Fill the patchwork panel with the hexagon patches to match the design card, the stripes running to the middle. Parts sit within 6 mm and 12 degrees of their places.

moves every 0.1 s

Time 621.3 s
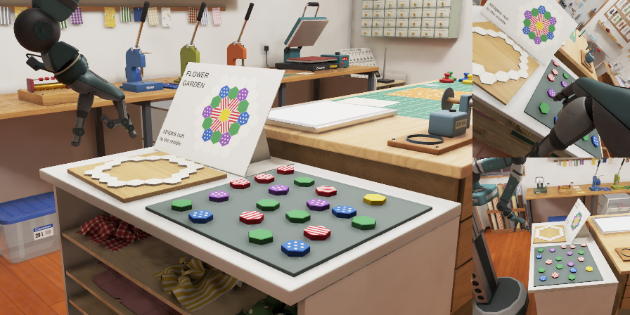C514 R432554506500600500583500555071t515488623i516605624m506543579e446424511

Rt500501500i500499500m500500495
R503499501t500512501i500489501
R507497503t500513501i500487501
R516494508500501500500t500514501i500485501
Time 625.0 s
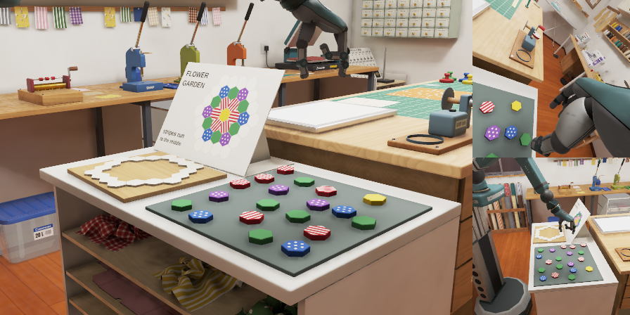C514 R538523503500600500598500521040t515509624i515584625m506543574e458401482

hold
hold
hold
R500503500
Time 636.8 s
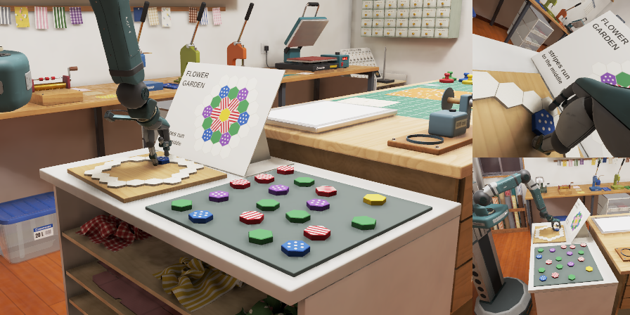C514 R446590605508599510536488592035t514511624i515579626m506544568e421459541

Rm500500505
Rt502498500
R500498500m500500502
R500492500
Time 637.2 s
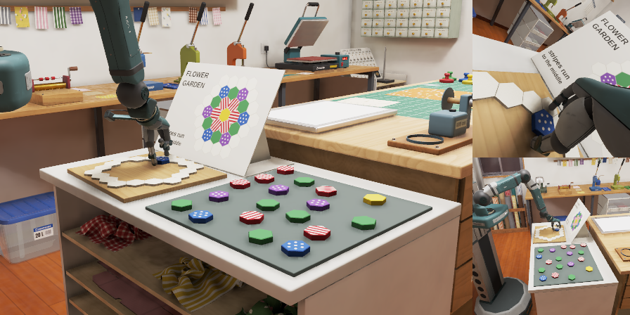C514 R446589605508599509536488592037t516509624i515579625m506544573e421459541

R500485499t500502501m500500501
R501483494t500504500
R504485487500502500500t499504500
R507491475500504501500
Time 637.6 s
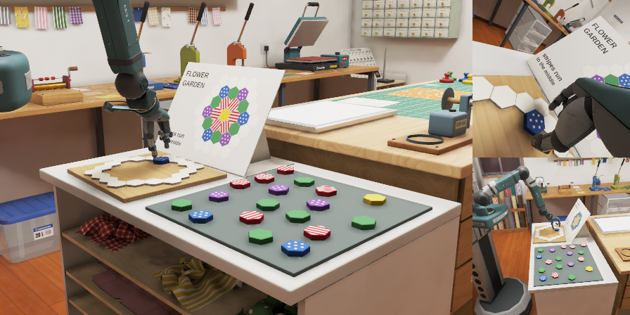C514 R446583602508599510537488592034t516512624i515579625m506544574e420453539

R510497463499506501500
R514500454499508501500
R517500448499510501500
R521500446499511502500
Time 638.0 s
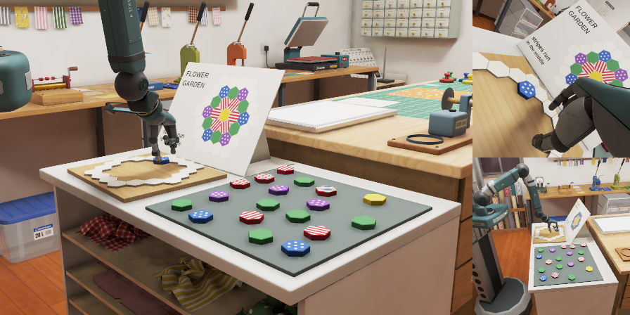C514 R453583581507599508549490587033t515513624i515579625m506544574e426448533

R525500448499513502500
R532500452500514502500
R539501457499515502500
R547500466499515502500
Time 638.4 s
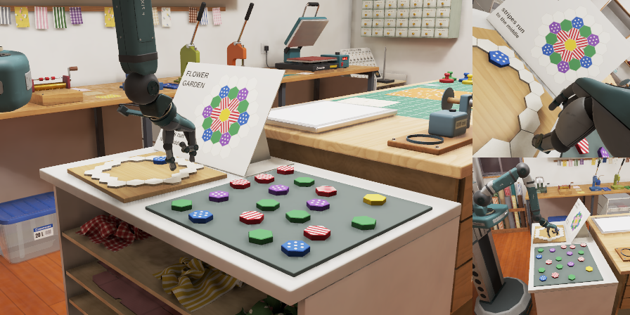C514 R467583563505600506566492575033t515513624i515579625m506544574e436446525

R554500474499514502500
R557500481500513502500
R558500486500512502500
R559500490500510501500
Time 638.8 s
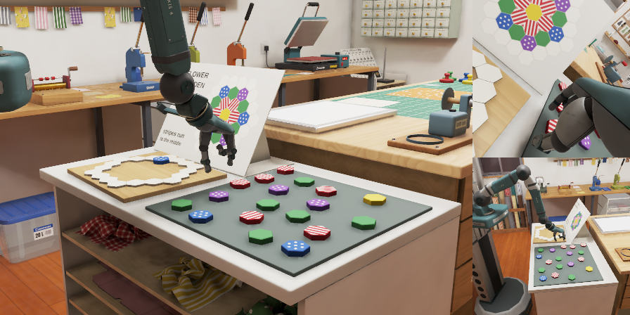C514 R487583557503600505578494563033t515513624i515579625m506544574e446448517

R560499493500509501500
R559500494500509501500
R558500495500508501500
R558500495500507500500
